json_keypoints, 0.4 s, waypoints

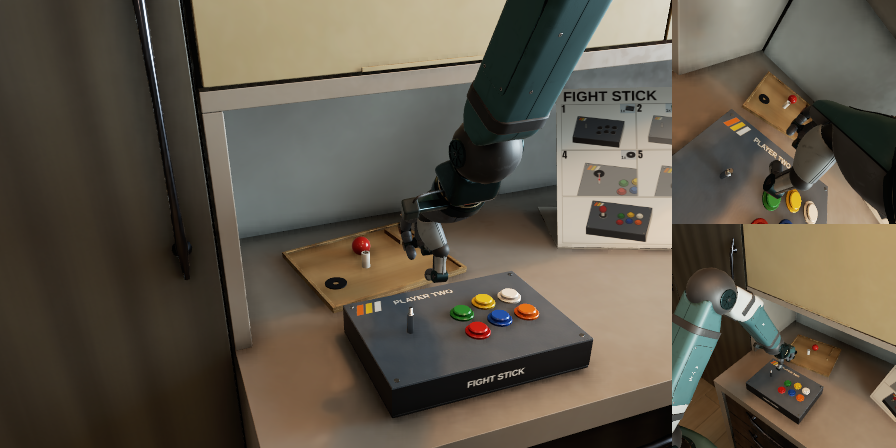R 586 -150 111, 1 3 -100, 94 -34 0, 30, tips 16 15 108, 16 78 108, 6 44 74. Camera 78 362 519, 73 -53 -42, -60 -80 -4
{"arm": {"points": [584.9, -153.2, 231.3, 562.2, -140.9, 111.4, 609.5, -158.2, 111.3], "thumb": [16.1, 15.4, 107.9], "index": [16.0, 77.8, 107.9], "middle": [6.1, 43.6, 74.2]}}

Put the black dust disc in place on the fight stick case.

{"arm": {"points": [647.9, -154.9, 210.7, 628.4, -140.7, 90.9, 672.2, -156.7, 90.9], "thumb": [15.3, 18.5, 107.1], "index": [16.2, 74.1, 107.2], "middle": [6.1, 43.6, 72.8]}}
